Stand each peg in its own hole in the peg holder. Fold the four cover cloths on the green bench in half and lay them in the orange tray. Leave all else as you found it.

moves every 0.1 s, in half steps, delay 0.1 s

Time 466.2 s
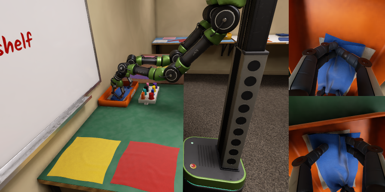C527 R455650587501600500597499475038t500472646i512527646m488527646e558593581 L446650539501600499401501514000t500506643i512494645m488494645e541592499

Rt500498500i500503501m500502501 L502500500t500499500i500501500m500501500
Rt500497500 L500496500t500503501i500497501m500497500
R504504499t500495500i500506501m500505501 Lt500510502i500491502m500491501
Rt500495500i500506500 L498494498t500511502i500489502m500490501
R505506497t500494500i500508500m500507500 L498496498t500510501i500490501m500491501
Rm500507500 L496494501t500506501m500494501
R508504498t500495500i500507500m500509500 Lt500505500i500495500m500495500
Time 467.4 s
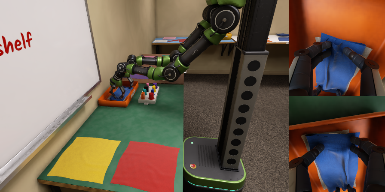C527 R455651587500600500597499475059t500462645i512538646m488539646e559593581 L445649539501600499401501514027t500523645i512478647m488479646e540591499

R506504499t500494500i500505500m500505500 L498498500t500504500i500496500m500496500
R506504499t500495500m500503500 L498500500
Rt500502500i500499500m500499500 L498500500
Rt500508500i500494500m500495500
R504504499t500510500i500493500m500493500
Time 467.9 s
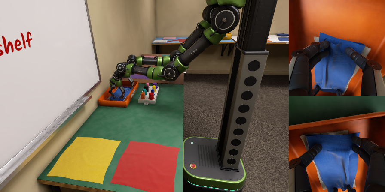C527 R455651587500600500597499475067t500457645i512541646m488542646e559593581 L444649540501600499401501514036t500527645i512474647m488474647e539590500

hold
Rt500505500i500495500m500495500
Rt500503500i500496500m500496500
hold
hold
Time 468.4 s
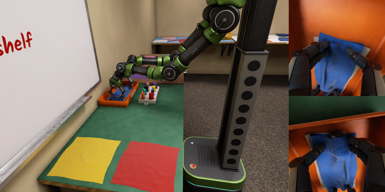C527 R455651587500600500597500475050t500467645i512533646m488535646e559593581 L444649540501600499401501514037t500527645i512474647m488474647e539590500

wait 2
R504500499 L500494498
R504496499t500499500i500501500m500500501 L500490498t500501500i500499500m500499500
R502490500502500498500t500497500i500503500m500501500 L495486497
R500486500501500496500t500496500i500504500m500502500 L495484497t500502500i500498500m500497500
R498484500t500496501 L493488497t500502500i500498500
